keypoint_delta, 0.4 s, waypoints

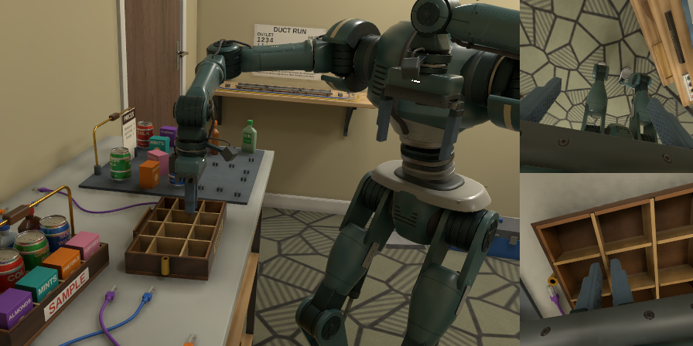R -122 426 912, 0 100 0, -6 0 -100, 13. L 274 211 756, 0 100 0, -67 0 75, 110. Base. Camera 1304, 2 35 94, 100 -6 0

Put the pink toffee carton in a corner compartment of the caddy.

R480427548508500538489500462 L500500500 B500500500
